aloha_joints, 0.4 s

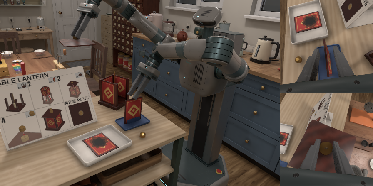R joints 135 32 -111 72 -73 75 29, 766 -245 421, 57 9 -82, 15 -99 0, 32. L joints 117 21 -102 123 -107 82 104, 595 31 161, 60 0 -80, -1 -100 0, 36. Torso joints 569. Base. Camera 1144 849 626, -53 -74 -42, -82 57 4
[2.039, 0.363, -1.784, 2.138, -1.868, 1.431, 1.807, 0.28, 2.358, 0.559, -1.936, 1.260, -1.272, 1.311, 0.513, 0.25, 0.569, 0.000, 0.000, 0.000]

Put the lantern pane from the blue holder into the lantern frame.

[1.983, 0.352, -1.833, 2.167, -1.956, 1.418, 1.865, 0.28, 2.358, 0.561, -1.937, 1.263, -1.273, 1.310, 0.514, 0.18, 0.570, 0.000, 0.000, 0.000]
